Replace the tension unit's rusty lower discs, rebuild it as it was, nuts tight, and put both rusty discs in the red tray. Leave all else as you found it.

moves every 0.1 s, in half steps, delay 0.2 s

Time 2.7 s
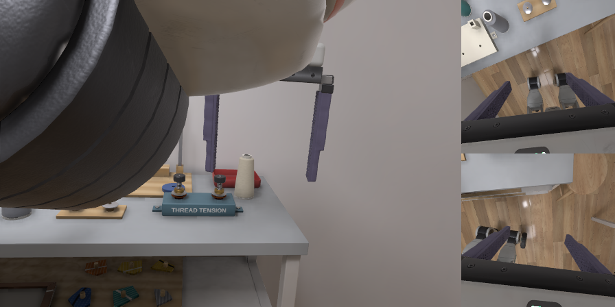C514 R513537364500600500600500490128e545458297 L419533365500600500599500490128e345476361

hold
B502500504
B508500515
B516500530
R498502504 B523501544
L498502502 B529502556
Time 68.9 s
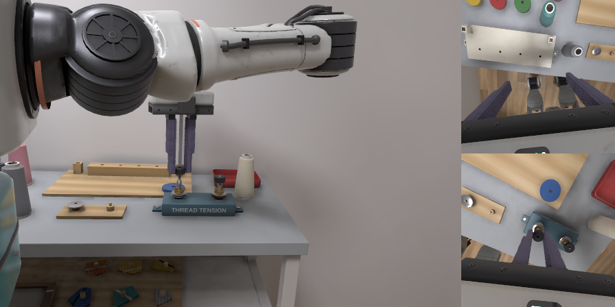C514 R475560430500600500590500543025e534491383 L370532388500600500592500539128e307475349

R500516500
hold
R500502500
hold
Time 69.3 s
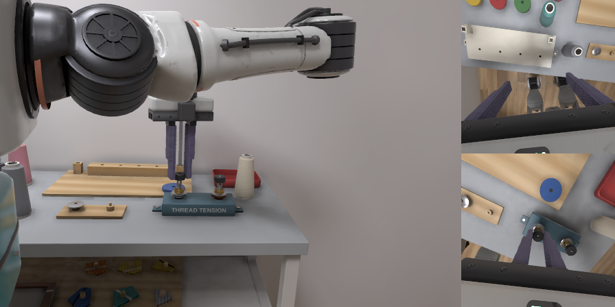C514 R475562430500600500590500543025e534492383 L370532388500600500592500539128e307475349

hold
R500502500500546500500
R500502500500594500500
R500502500500612500500
R500502500500614500500
R500502500500612500500
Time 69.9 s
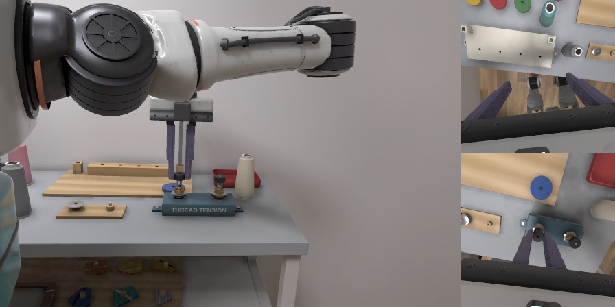C514 R475562430500600500599500510025e534491383 L370532388500600500592500539128e307475349

R500502500500612500500e500502500
R500502500500614500500
R500502500500614500500
R500502500500612500500
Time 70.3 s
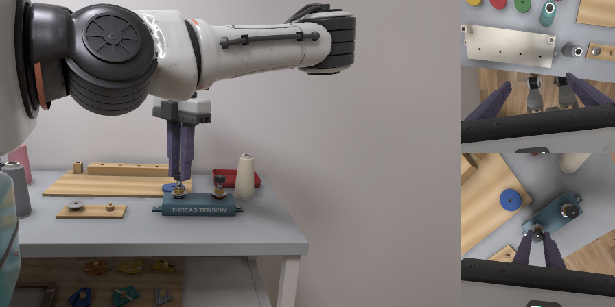C514 R475562430500600500565500424025e534491383 L370533388500600500592500539128e307476349

R500502500500612500500e500500500
R500502500500612500500
R500502500500612500500
R500502500500612500500e500500500
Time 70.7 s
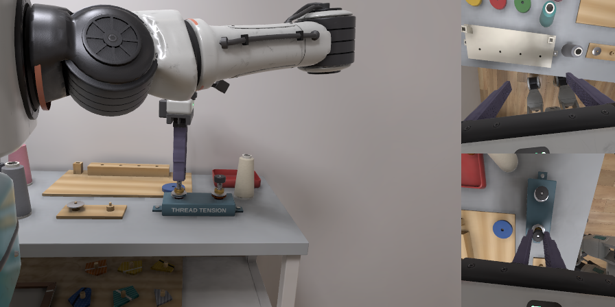C514 R475562430500600500496500400025e534490383 L370532388500600500592500539128e307476349

R500502500500612500500
R500502500500612500500
R500502500500612500500e502504500
R500502500500612500500
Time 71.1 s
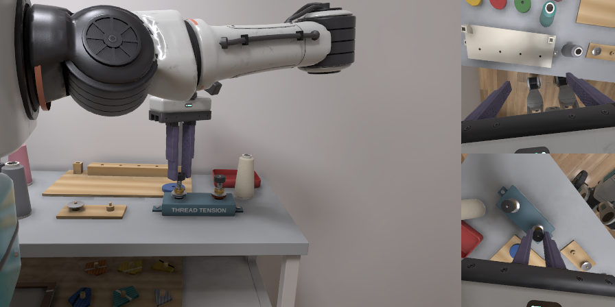C514 R475562430500600500416500446025e534490383 L370532388500600500592500539128e307476349

R500502500500612500500
R500502500500612500500
R500502500500612500500
R500502500500612500500
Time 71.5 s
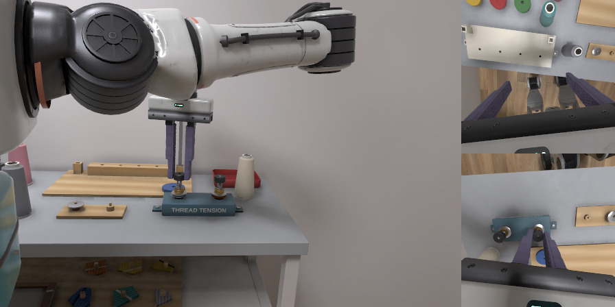C514 R475562430500600500404500528025e534490383 L370532388500600500592500539128e307475349

R500502500500612500500e500500500
R500502500500612500500
R500502500500612500510
R500502500500612500500
